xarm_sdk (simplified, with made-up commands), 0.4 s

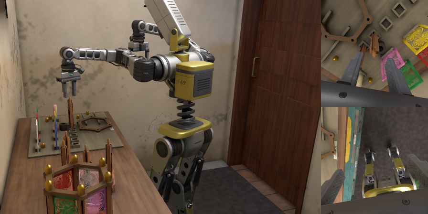R 341 9 331, 0 0 -100, 0 -100 0, 110. L 406 406 202, 0 0 -100, -11 99 0, 40. Base. Camera -1016 1147 633, 68 -67 -30, -69 -72 3
right.set_servo_cartesian([341.2, 8.8, 331.1, 180.0, 0.0, 0.0])
right.set_gripper_position(850)
left.set_servo_cartesian([406.2, 406.4, 202.3, -179.9, -0.2, -173.8])
left.set_gripper_position(311)
base.move(0.0, 0.0, 0.0)

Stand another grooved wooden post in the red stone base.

right.set_servo_cartesian([341.3, 8.9, 331.1, 180.0, 0.0, 0.0])
left.set_servo_cartesian([406.4, 406.3, 156.5, -179.7, -0.2, -173.8])
